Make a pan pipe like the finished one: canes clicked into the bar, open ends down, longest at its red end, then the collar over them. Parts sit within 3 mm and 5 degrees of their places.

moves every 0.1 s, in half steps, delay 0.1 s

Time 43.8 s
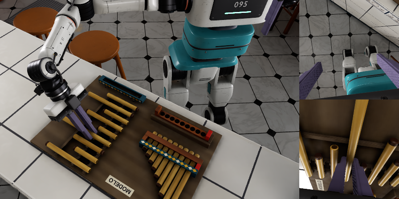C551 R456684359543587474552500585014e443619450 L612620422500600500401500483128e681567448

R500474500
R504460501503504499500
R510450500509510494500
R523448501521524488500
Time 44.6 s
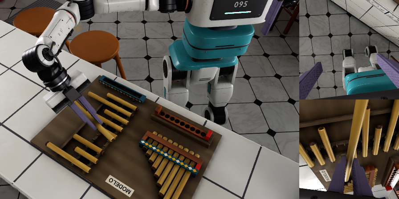C551 R466666359551584484575466557014e444615443 L612620422500600500401500483128e681567448

R602456500565576462500
R615468502566576460500
R624474503566578460500
R627480502566578460500
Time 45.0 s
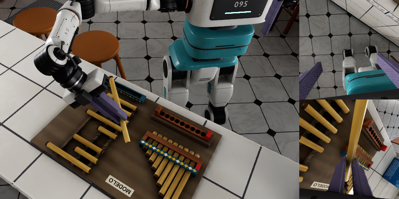C551 R490658359567573489572432486014e445614442 L612620422500600500401500483128e681567448

R628488501566578460500
R626494500567578459500
R622498499564578459500
R607500500562574463500
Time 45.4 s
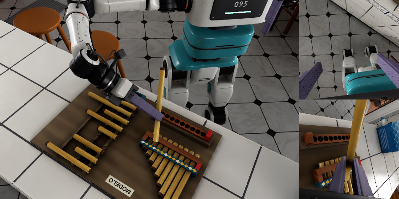C551 R517656358578559479524441423014e444616445 L612620422500600500401500483128e681567448

R592502500558570465500
R579504498551562467500
R569506499545554473500
R562506499537544477500
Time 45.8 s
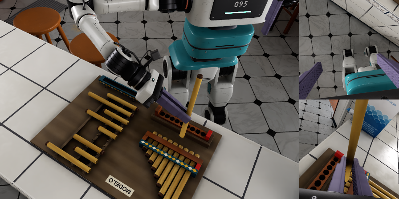C551 R537656358577551463470478407014e444617446 L612620422500600500401500483128e681567448

R554506499529534483500
R543508501518522488500
R533506501509510494500
R520504502
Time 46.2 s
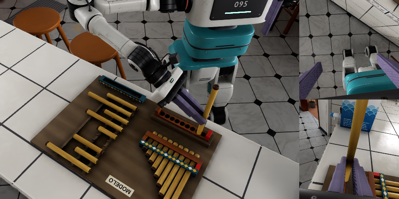C551 R548658358574550455449499414014e445615440 L612620422500600500401500483128e681567448

R510504500
hold
hold
hold
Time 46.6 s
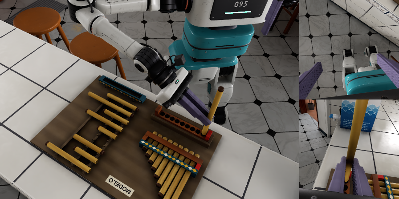C551 R550658358574550455448500414014e446614439 L612620422500600500401500483128e681567448

R499504502
R499510502
R500512500
R500514500e500494500
R500522500
